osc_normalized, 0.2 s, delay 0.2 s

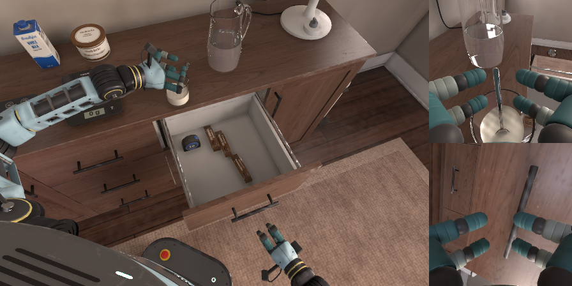R 338 -189 662, 53 76 -37, 6 40 91, 26, tips 19 -21 109, 19 21 109, -19 21 109, -19 -21 109. L 607 207 938, 82 -48 -31, -50 -87 0, 30, tips 19 23 109, 19 -23 109, -19 -23 109, -19 23 109. Camera 156 -80 1459, 44 17 -88, 41 -91 3

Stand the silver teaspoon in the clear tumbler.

[0.000, 0.000, 0.000, 0.000, 0.000, 0.000, 0.54, 0.000, 0.000, 0.000, 0.000, 0.000, 0.000, 0.000, 0.000, 0.000, 0.000, 0.000, 0.000, -0.124, 0.071, 0.119, 0.000, 0.000, 0.000, 0.46, 0.000, 0.000, 0.000, 0.000, 0.000, 0.000, 0.000, 0.000, 0.000, 0.000, 0.000, 0.000]
